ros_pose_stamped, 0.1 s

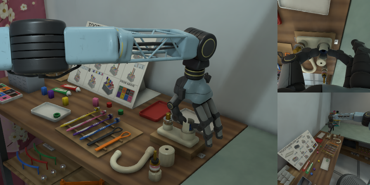R 881 -228 93, -2 3 -100, 42 -91 -4, 21, tips 0 -24 158, 30 95 176, 0 21 160, -30 95 176. Camera 347 -1058 683, 36 83 -44, 92 -40 0
pose: {position: {x: 0.8812, y: -0.2284, z: 0.0932}, orientation: {x: -0.976, y: -0.216, z: 0.004, w: 0.018}}
gripper: {position: 0.0214}
thumb: {thumb_x: 0.0000, thumb_y: -0.0239, thumb_z: 0.1581}
index: {index_x: 0.0303, index_y: 0.0952, index_z: 0.1764}
middle: {middle_x: 0.0000, middle_y: 0.0209, middle_z: 0.1605}
ring: {ring_x: -0.0303, ring_y: 0.0946, ring_z: 0.1760}

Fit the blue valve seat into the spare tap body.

pose: {position: {x: 0.8816, y: -0.2281, z: 0.0932}, orientation: {x: -0.976, y: -0.216, z: 0.004, w: 0.018}}
gripper: {position: 0.0232}
thumb: {thumb_x: 0.0000, thumb_y: -0.0249, thumb_z: 0.1581}
index: {index_x: 0.0303, index_y: 0.0948, index_z: 0.1765}
middle: {middle_x: 0.0000, middle_y: 0.0218, middle_z: 0.1603}
ring: {ring_x: -0.0303, ring_y: 0.0963, ring_z: 0.1759}
